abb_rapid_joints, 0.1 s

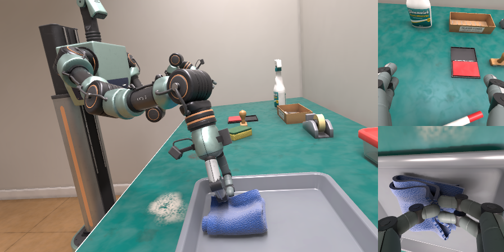R joints 52 38 41 16 -80 -118, 614 -656 28, 22 -25 -94, 3 97 -25, 0, tips 0 -10 130, 12 4 131, -12 3 131. L joints 19 0 136 0 -107 90, 542 238 182, 74 0 -67, 0 -100 0, 126, tips 0 75 145, 12 -74 147, -12 -74 147. Torso joints 532. Camera 647 -1089 282, -19 96 -22, 98 16 -13
T_ROB_R: MoveAbsJ [52.1,38.2,40.8,15.5,-80.2,-118.0], vmax, fine, tool0;
T_ROB_R: g_MoveTo 0.0;
T_ROB_R: Set_thumb [0.0,-10.2,130.4];
T_ROB_R: Set_index [11.5,4.3,131.2];
T_ROB_R: Set_middle [-11.5,2.8,130.5];
T_ROB_L: MoveAbsJ [19.1,0.0,135.6,-0.2,-106.7,89.9], vmax, fine, tool0;
T_ROB_L: g_MoveTo 126.1;
T_ROB_L: Set_thumb [0.0,75.1,145.4];
T_ROB_L: Set_index [11.5,-74.1,146.5];
T_ROB_L: Set_middle [-11.5,-74.1,146.5];
Set_torso [532.0];

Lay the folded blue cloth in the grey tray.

T_ROB_R: MoveAbsJ [52.1,37.8,41.1,14.9,-80.7,-117.8], vmax, fine, tool0;
T_ROB_R: Set_thumb [0.0,-1.1,124.4];
T_ROB_R: Set_index [11.5,-3.3,126.3];
T_ROB_R: Set_middle [-11.5,-3.6,126.7];
T_ROB_L: MoveAbsJ [19.1,0.0,135.6,-0.3,-106.7,89.9], vmax, fine, tool0;
